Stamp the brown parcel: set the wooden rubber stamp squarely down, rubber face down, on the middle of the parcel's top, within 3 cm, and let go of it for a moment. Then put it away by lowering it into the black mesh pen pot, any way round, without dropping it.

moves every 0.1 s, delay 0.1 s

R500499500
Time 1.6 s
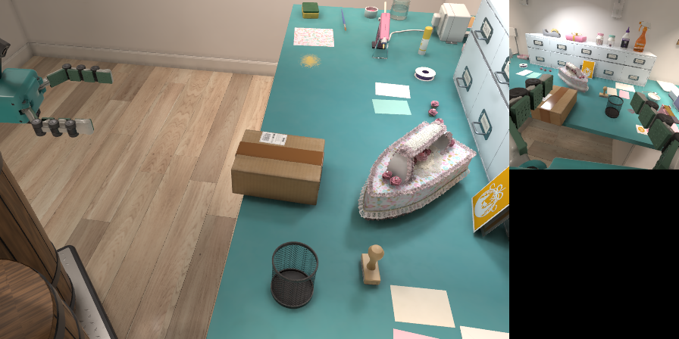C544 R439593389600507500500508400116

R506500499500500501500
R516502496500500503500
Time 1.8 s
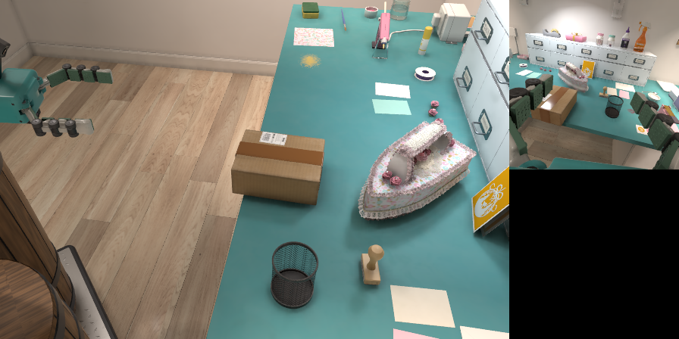C544 R439593389600507500500508400116

R527504494499500505500
R536507491499500507489
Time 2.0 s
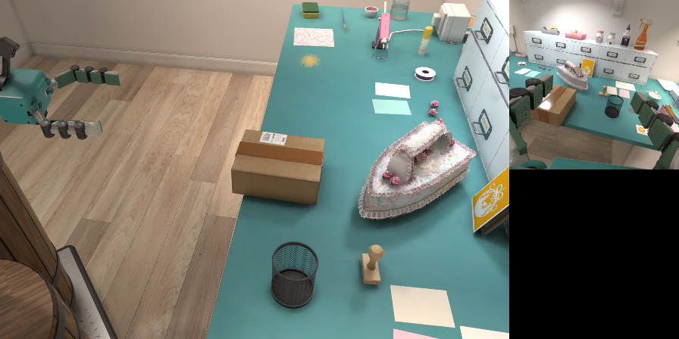C544 R444594388599510500499508400116

R543509490499500509500
R546511488499499510481
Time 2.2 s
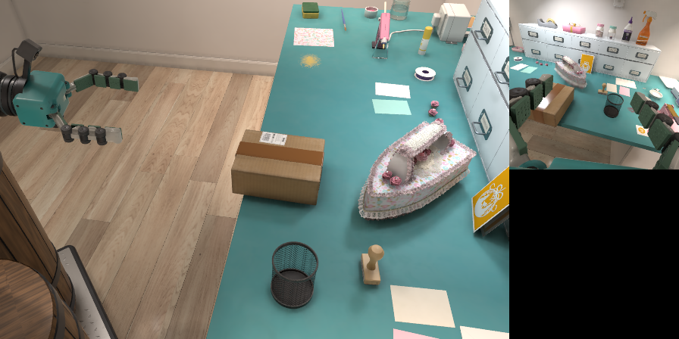C544 R452596385599516500499507400116

R548513488499499510500
R548514487499500510476
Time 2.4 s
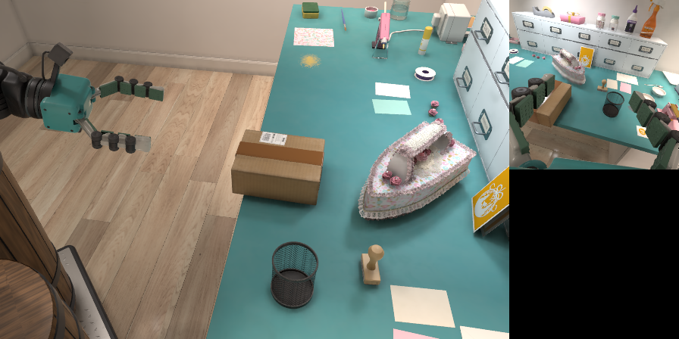C544 R463599383597523500499506400108

R548515488499500510500
R548516488500500510491
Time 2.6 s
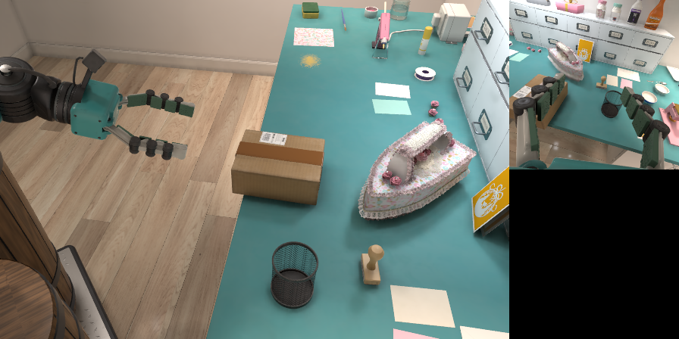C544 R474602380595530500499505400088

R548517488499500510500
R547518488499500510488
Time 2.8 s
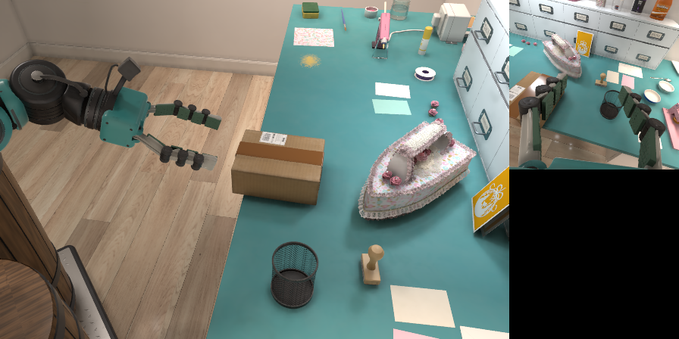C544 R487607376592539500498505400080

R546520488499500510500
R546521488499500510488
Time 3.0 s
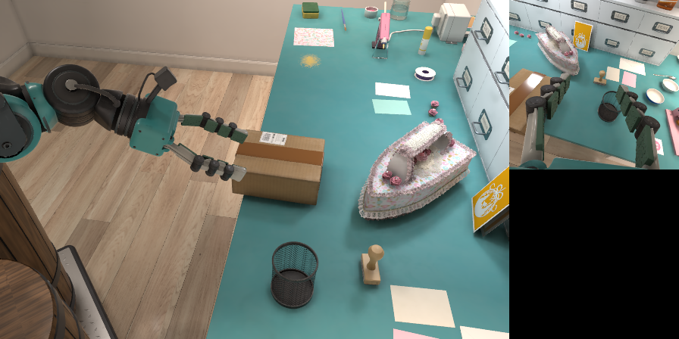C544 R497612374589546500498504400071

R546521488499500510500
R546522488499500510496
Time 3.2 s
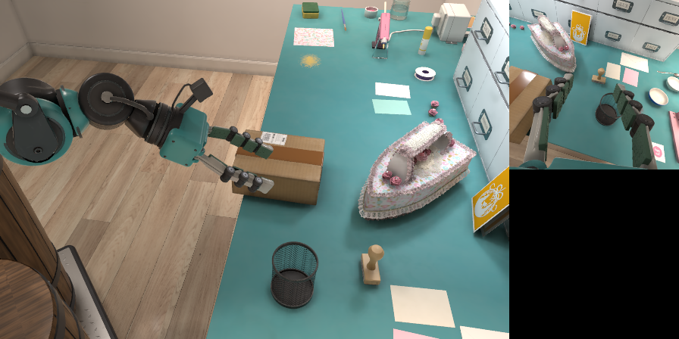C544 R508617371585553500498503400063

R545523489499500510500
R544524489499500510500
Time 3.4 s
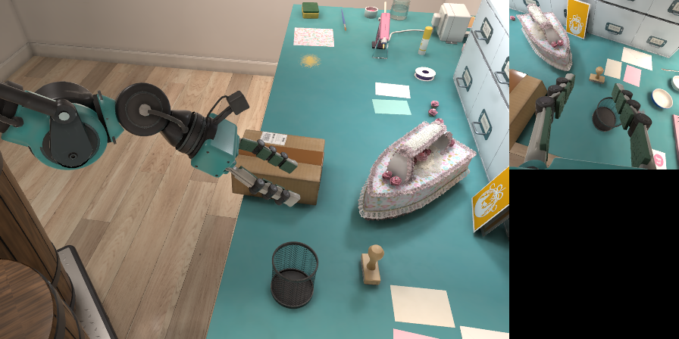C544 R516621369582557500498503400062

R542525489499500509500
R541527490499500509500
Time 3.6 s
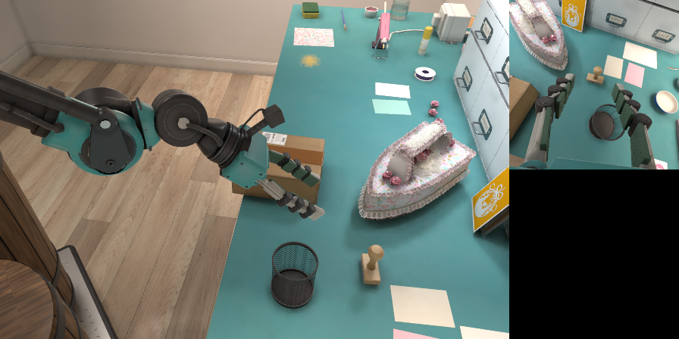C544 R525626366577563500498502400062

R538528492499500509500
R534528493499500509500
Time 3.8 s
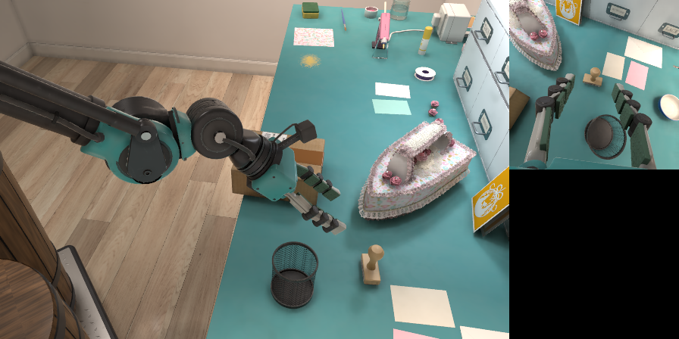C544 R537635364572570499498501400062

R527525495499500508500
R519520497499500506500
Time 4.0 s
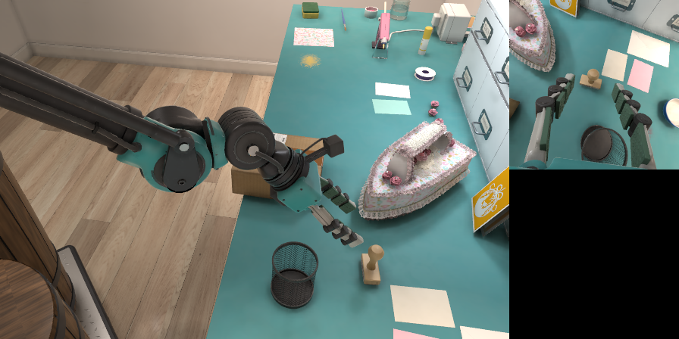C544 R542640363568573499498501400062

R510512499
R503504500500500501500
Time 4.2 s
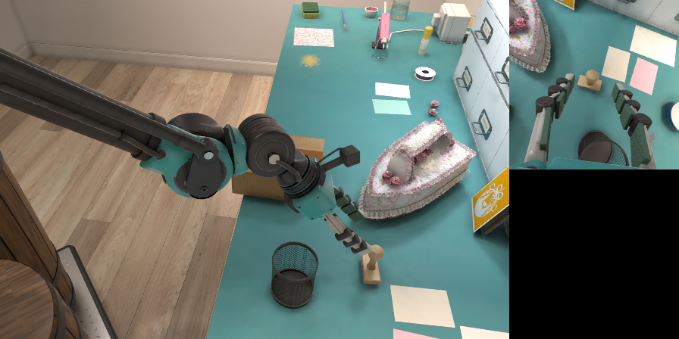C544 R546644362565576499498500400062

hold
hold
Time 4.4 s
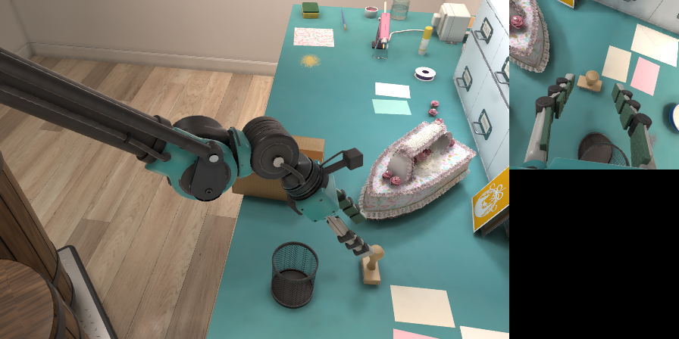C544 R546645362565576499498500400062

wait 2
R498497500
hold
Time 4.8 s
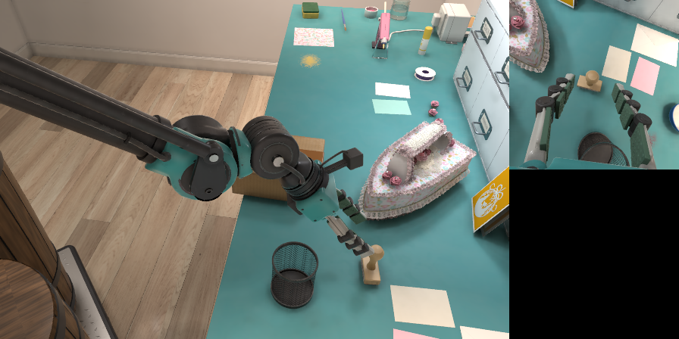C544 R546645362565576499498500400062

hold
R499498500
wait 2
R504506500
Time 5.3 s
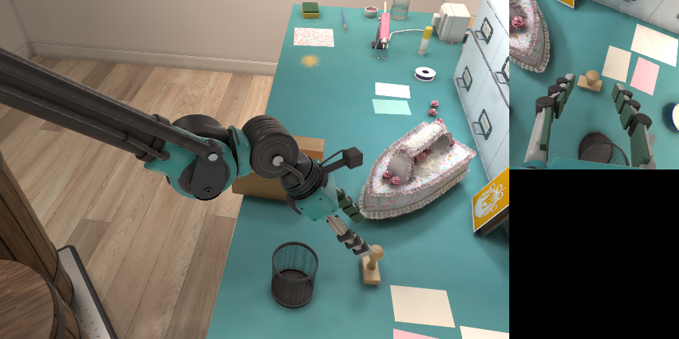C544 R546644362565576499498500400062

R509514501
R512519501
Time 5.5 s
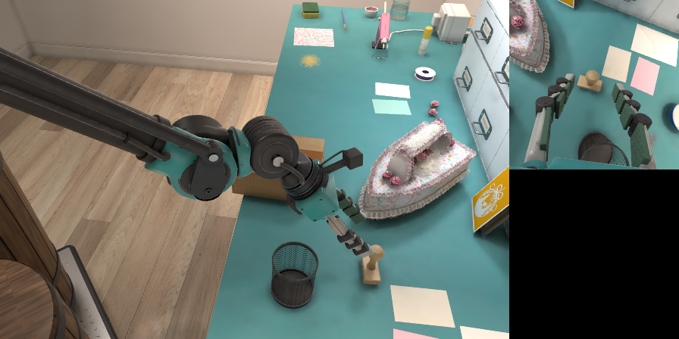C544 R547646362565576499498500400062

R513520501
R512519500500499500500
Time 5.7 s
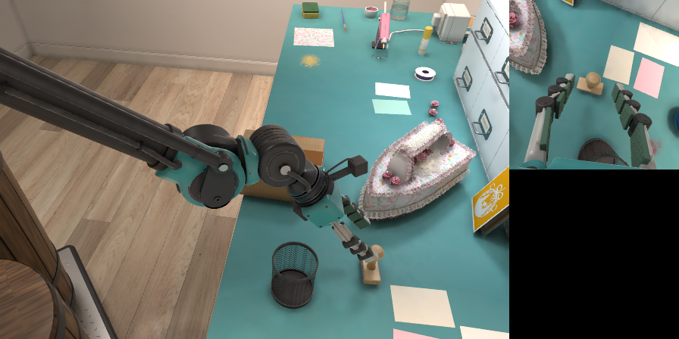C544 R550650363565576499498500400062

R510516500
R507511500
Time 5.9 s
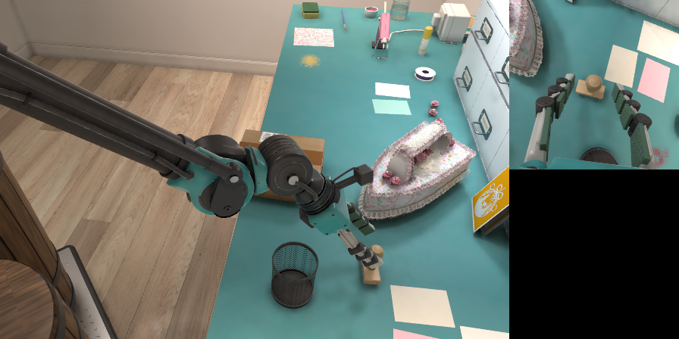C544 R553655363565576499499500400062

R505507500
R502503499
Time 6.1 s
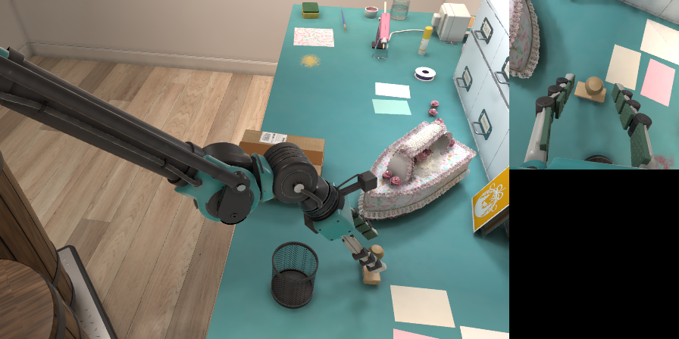C544 R555658363565576499499500400062

hold
R499498500
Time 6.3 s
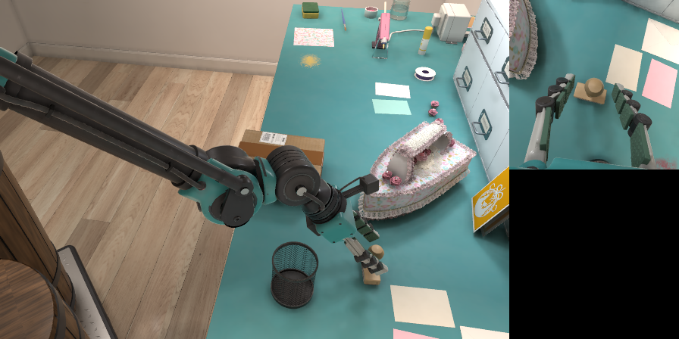C544 R555659363565576499499500400062

R499498500500500500460
R499498500500500500460
R499498500500500500460
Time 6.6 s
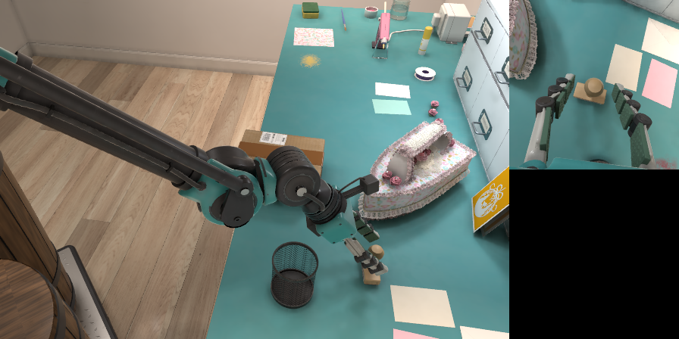C544 R555659363565576499499500400062

hold
R499498500500500499460
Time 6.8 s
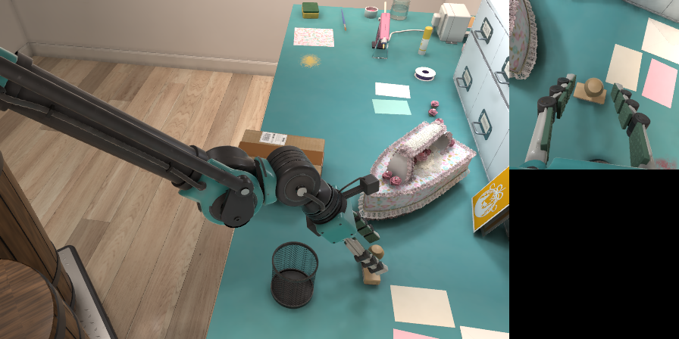C544 R555659363565576499499500400055

R499498500500500499460
R499498500500500500471
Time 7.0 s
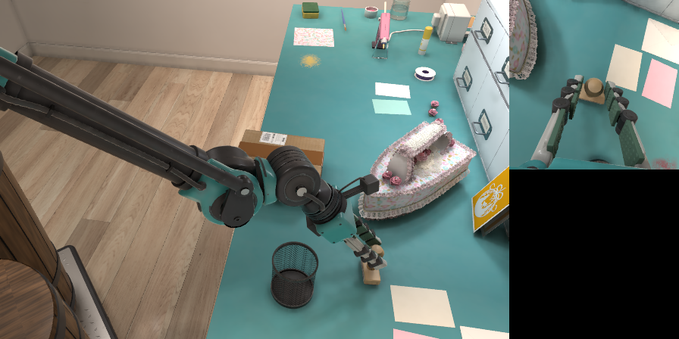C544 R555659363565576499499500400028

hold
hold
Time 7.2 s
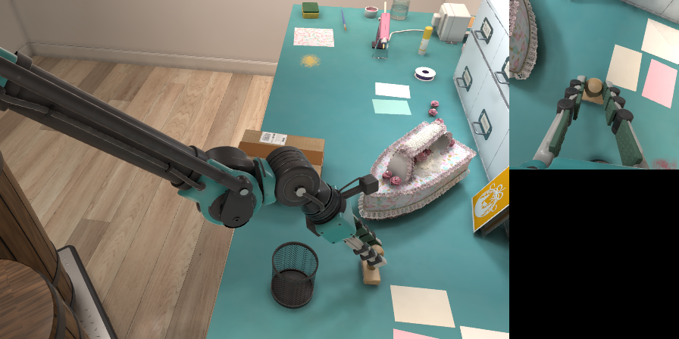C544 R555659363565576499499500400027

hold
R499488500
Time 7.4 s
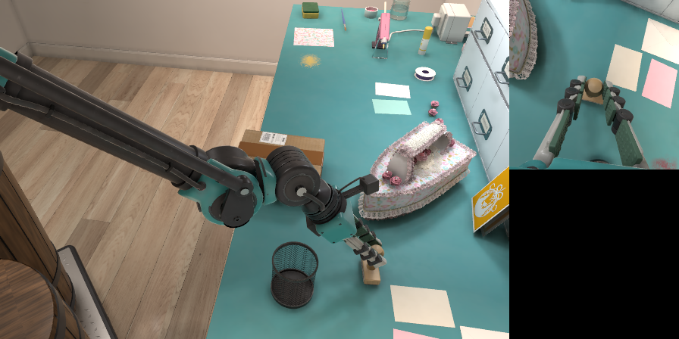C544 R555659363565576499499500400027

R498477501500501500500
R496467504
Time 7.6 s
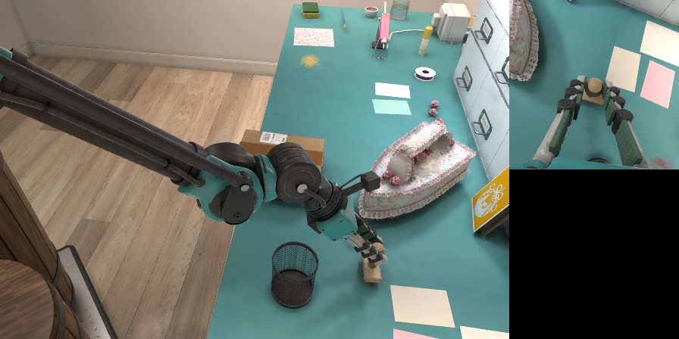C544 R555656363565576499499500400027

R494461509
R488459517500499499500
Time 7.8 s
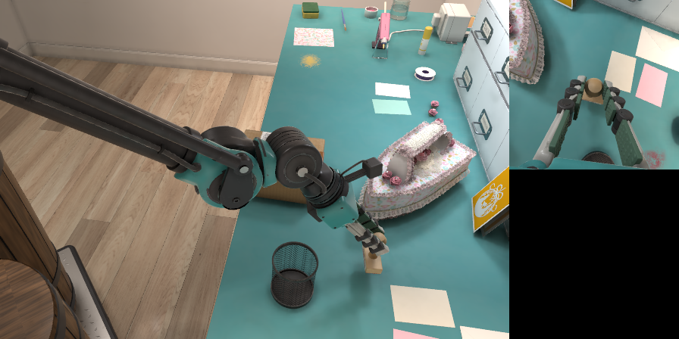C544 R555648364564577499498500400027

R482462526
R477469534500499499500
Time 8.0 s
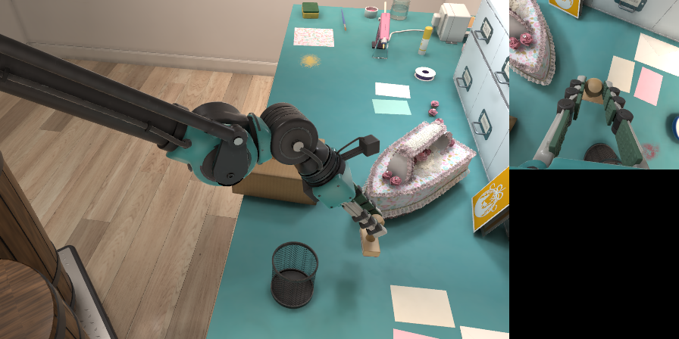C544 R552640368565576499499500400027

R474477539
R473483541500499500500
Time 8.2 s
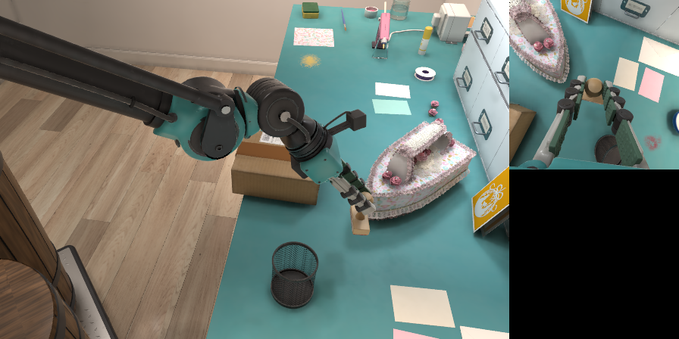C544 R545633379565576499499500400027

R472487542
R472490542501499500500
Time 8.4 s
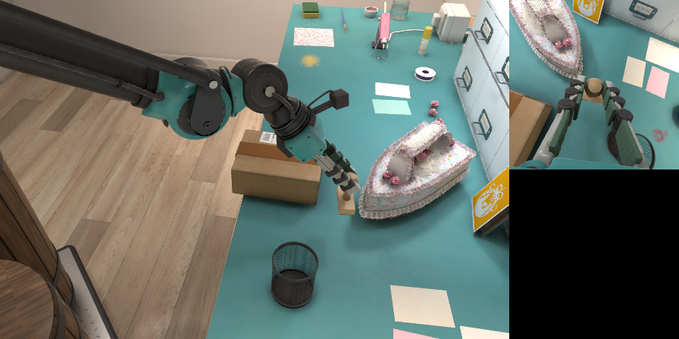C544 R541631386565576499500500400027

R471492543
R471494543500499500500
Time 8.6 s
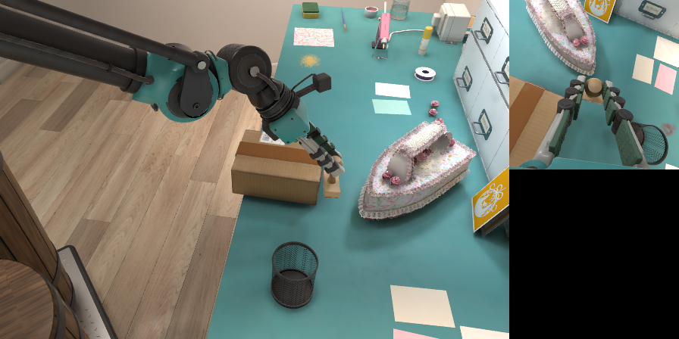C544 R533629397565576500500500400027

R472496543500499500500
R472498543
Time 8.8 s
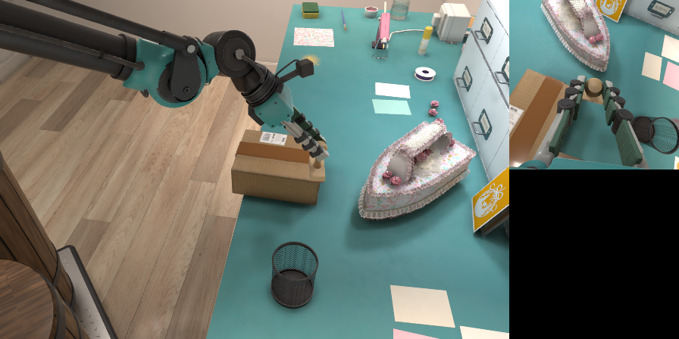C544 R529628405565576500500500400027

R472500542500498500500
R474503538
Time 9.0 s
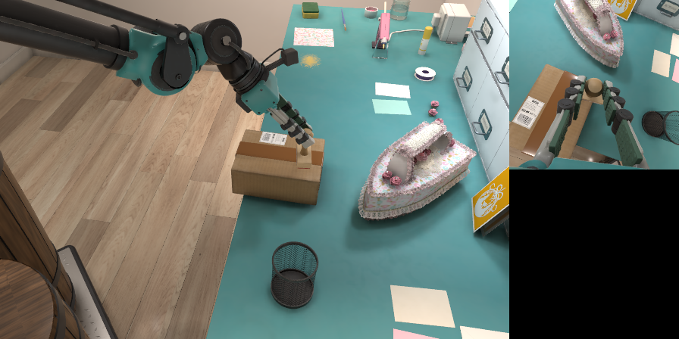C544 R523628414565576500501500400027

R477506534
R482507526
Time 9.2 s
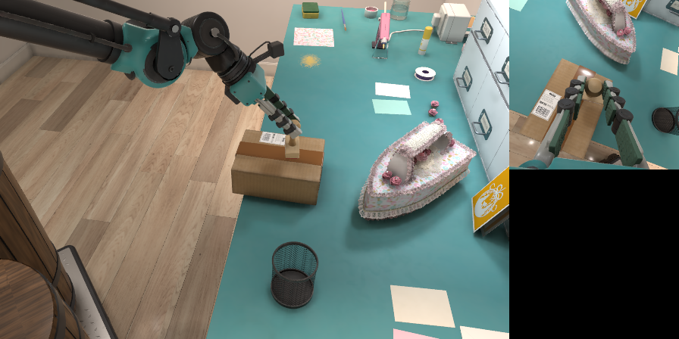C544 R518629422565576501502499400027

R487506518
R493503509
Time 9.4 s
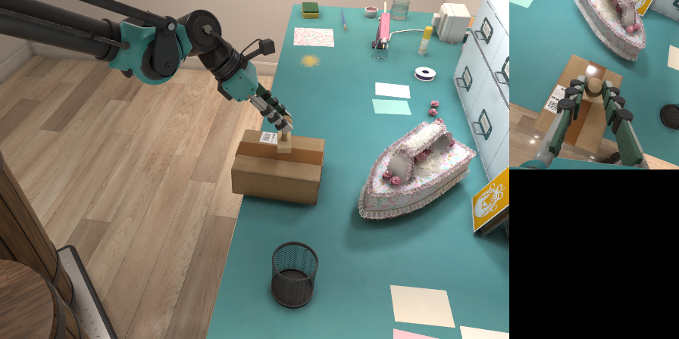C544 R514631428565576501502499400027

R497500503
hold
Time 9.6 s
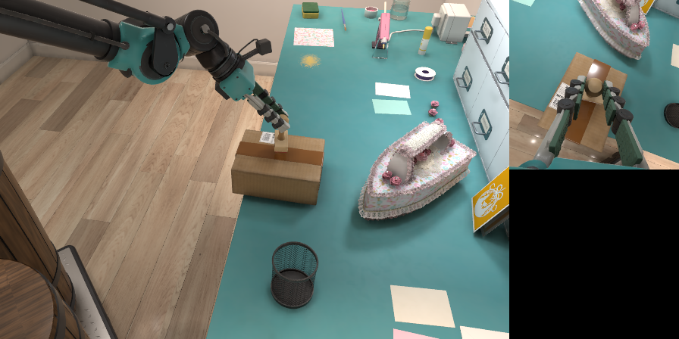C544 R513632429565576501502500400027

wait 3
R499499499
hold
hold
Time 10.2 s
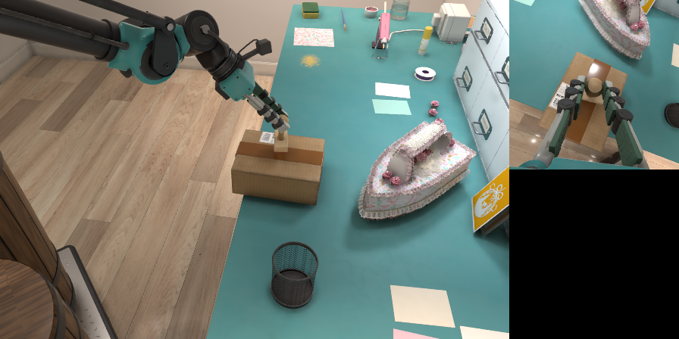C544 R513632429565576501502500400027

hold
R500504500
R499510500
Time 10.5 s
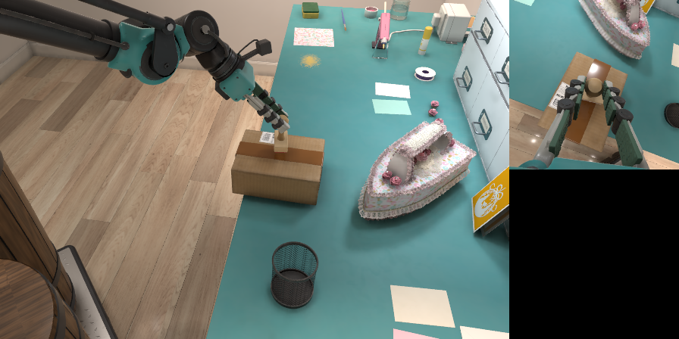C544 R513632429565576501502500400027

R499512500
R499511499
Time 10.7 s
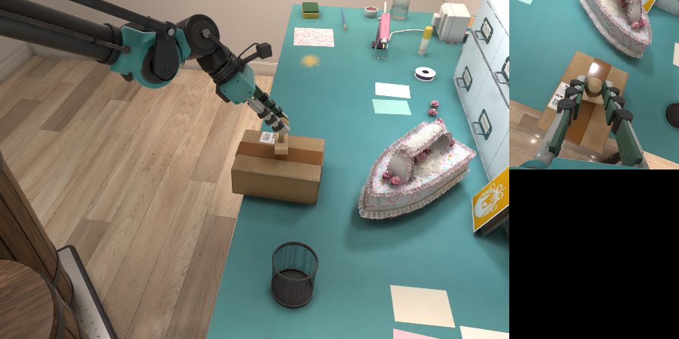C544 R514635429565576501502500400027

R499508499
R499505500500500500524
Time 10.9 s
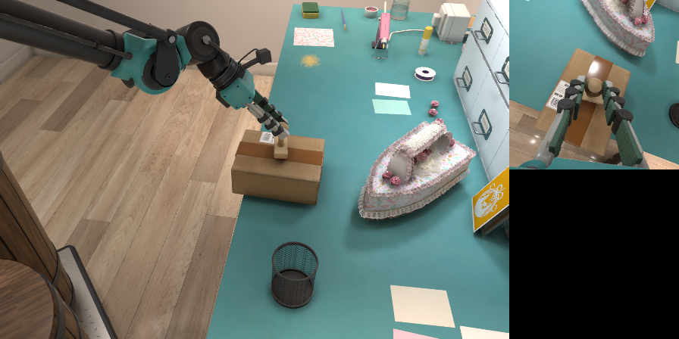C544 R513637429565576501502500400027

R499502500
R499500500
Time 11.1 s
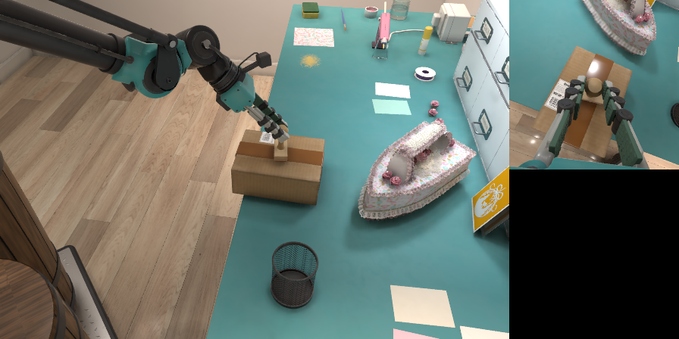C544 R513639429565576501502500400027

hold
hold
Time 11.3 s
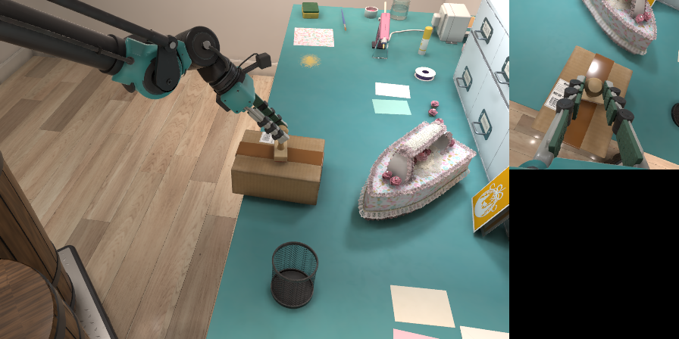C544 R513639429565576501502500400033

hold
R499498500500500501500
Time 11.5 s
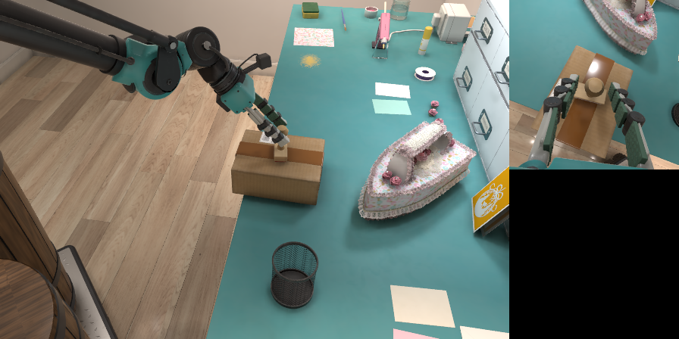C544 R513639429565576501502500400052

R500498500500500507500
R501497500500500514500
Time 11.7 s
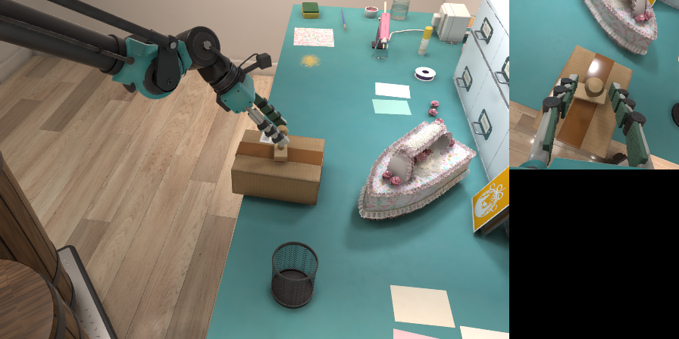C544 R513639429565576501502500400052

R502496500500500518500
R503497499500499519500
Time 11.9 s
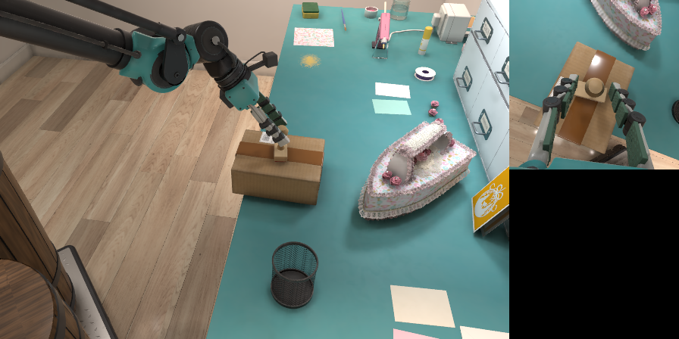C544 R514639429556583501502500400052

R502498500500499517500
R502497500500500515500
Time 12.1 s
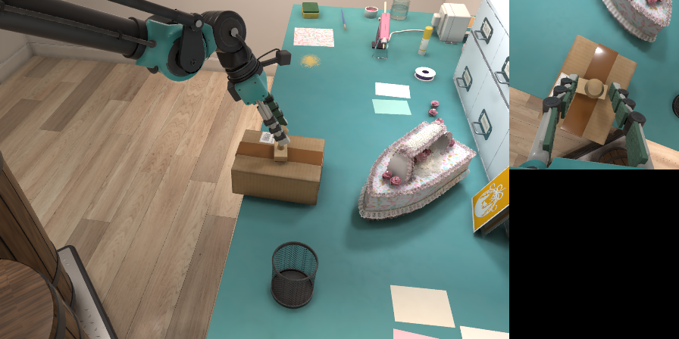C544 R514639429544590501503500400052

R500497500500500509500
hold
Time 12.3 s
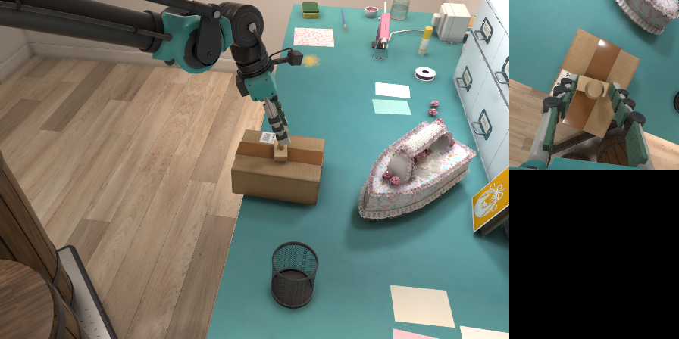C544 R515638429533594502503501400052

hold
hold
